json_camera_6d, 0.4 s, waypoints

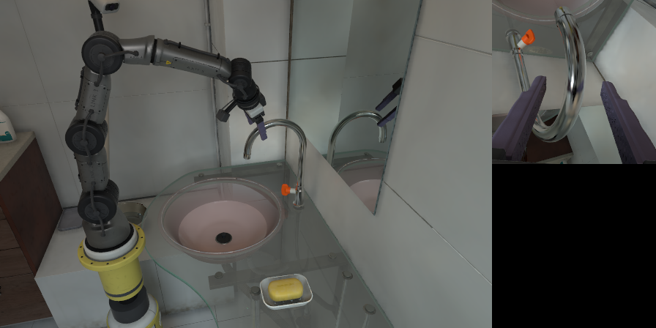R 33 -105 986, 20 43 88, -52 -72 47, 59. Camera 1516, -2 -86 -50
{"arm": {"position": [0.033, -0.105, 0.986], "rotation": [-0.832, 0.548, -0.080, -0.518, -0.717, 0.467], "gripper": 0.059}}

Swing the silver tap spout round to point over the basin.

{"arm": {"position": [0.016, -0.143, 0.912], "rotation": [-0.832, 0.549, -0.082, -0.518, -0.713, 0.472], "gripper": 0.077}}
